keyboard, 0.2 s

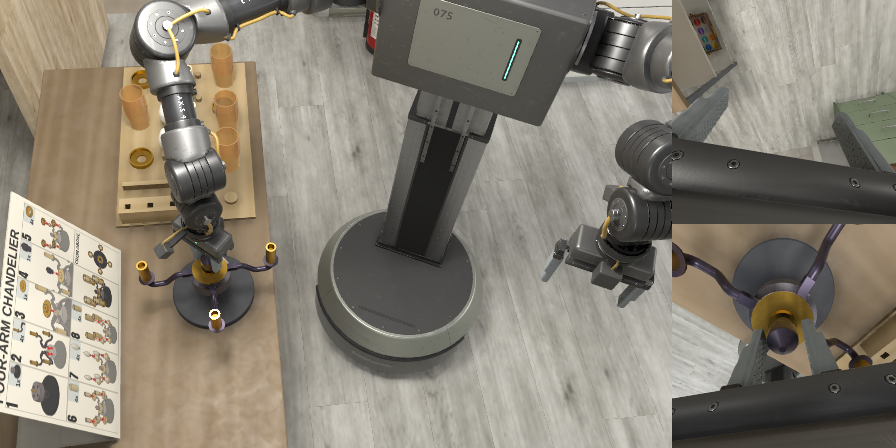R -180 1219 666, 0 100 0, -83 0 56, 37. L 448 924 479, 0 100 0, 94 0 -34, 110. Base. Camera 1369, 5 85 53, 100 -6 0

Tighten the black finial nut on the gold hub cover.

R> q22
